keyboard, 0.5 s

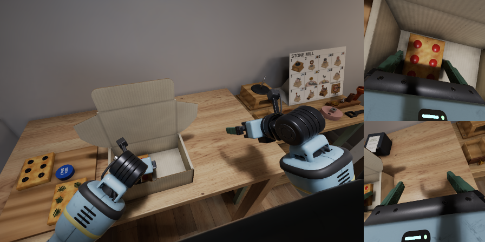R 215 409 413, -20 70 69, 96 0 28, 110. L -163 554 342, -15 84 52, 96 1 27, 105. Base. Camera 585, 0 68 73, 100 0 0

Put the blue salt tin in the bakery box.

L> a6 r82 w5 k1 e3 l1 z5
